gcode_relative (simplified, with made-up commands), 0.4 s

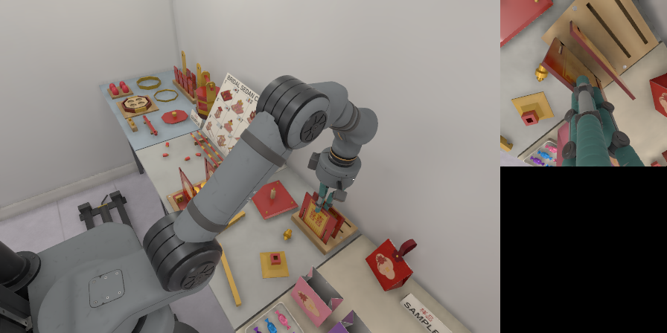R 637 -24 898, 0 0 -100, 100 -4 0, 10. Base. Camera 165 -252 1505, 45 56 -70, 80 -59 5

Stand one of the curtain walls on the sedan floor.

G91 G1 X-31.4 Y49.4 Z52.5 A0.0 B-0.1 C-12.1 S7.2
